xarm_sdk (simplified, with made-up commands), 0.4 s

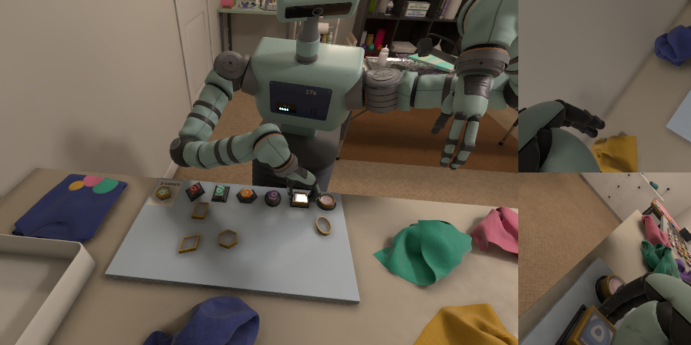R 405 70 33, 0 0 -100, -17 99 0, 34, tips 12 15 104, 17 61 104, 4 62 104. L 478 291 306, 0 0 -100, -100 0 0, 81, tips 13 10 103, 18 -89 104, 3 -90 105. Base. Camera 925 90 560, -73 -20 -66, -28 96 2
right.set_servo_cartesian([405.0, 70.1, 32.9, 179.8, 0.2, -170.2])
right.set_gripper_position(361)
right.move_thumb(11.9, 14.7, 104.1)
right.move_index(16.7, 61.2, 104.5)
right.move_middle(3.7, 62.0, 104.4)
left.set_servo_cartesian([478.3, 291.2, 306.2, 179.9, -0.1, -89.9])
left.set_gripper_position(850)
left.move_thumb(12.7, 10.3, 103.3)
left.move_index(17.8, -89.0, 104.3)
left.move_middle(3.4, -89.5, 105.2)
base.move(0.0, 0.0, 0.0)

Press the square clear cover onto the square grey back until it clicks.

right.set_servo_cartesian([405.7, 69.9, 33.9, 180.1, 0.0, -170.3])
right.set_gripper_position(204)
right.move_thumb(16.2, 49.9, 91.7)
right.move_index(17.2, 40.4, 98.0)
right.move_middle(4.2, 49.9, 101.2)
left.set_servo_cartesian([479.8, 291.7, 305.6, 179.9, -0.1, -89.9])
base.move(-0.1, 0.1, 0.0)
